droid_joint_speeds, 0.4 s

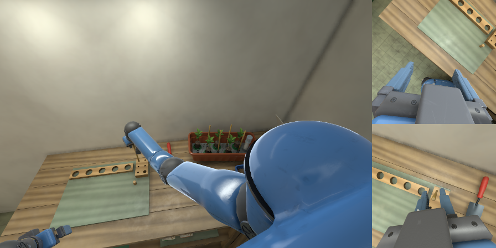R joints -2 43 48 -1 -65 3, 771 -190 217, 44 1 -90, 0 -100 0, 28. L joints 1 0 133 1 -108 -1, 469 221 312, 42 0 -91, 0 -100 0, 94. Torso joints 825. Base. Camera 96 -52 956, 57 -46 -68, -62 -78 0

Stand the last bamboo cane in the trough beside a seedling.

[0.00, 0.04, -0.10, 0.00, 0.06, 0.00, 1.00, 0.00, 0.00, 0.00, 0.00, 0.00, 0.00, 0.00, 0.000, 0.000, 0.000, 0.000]
